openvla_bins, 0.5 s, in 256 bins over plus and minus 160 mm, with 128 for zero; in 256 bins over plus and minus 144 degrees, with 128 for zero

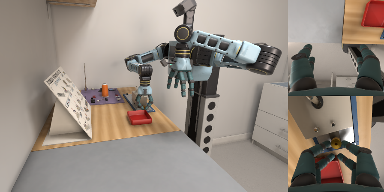R 2 66 1068, -2 96 29, 100 0 6, 24, tips 19 -20 130, 19 20 131, -19 11 128, -19 -11 128. L 150 -28 749, -2 96 29, -31 -28 91, 112, tips 19 66 131, 19 -66 131, -19 -66 131, -19 66 131. Base. Camera 406, 2 -96 -29

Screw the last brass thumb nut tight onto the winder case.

132 127 129 128 116 124 14 128 131 129 128 125 128 128 130 130 128 126 130 128 128 128 128 128 128 255 128 128 128 128 128 128 128 128 128 128 128 128 128 128 128
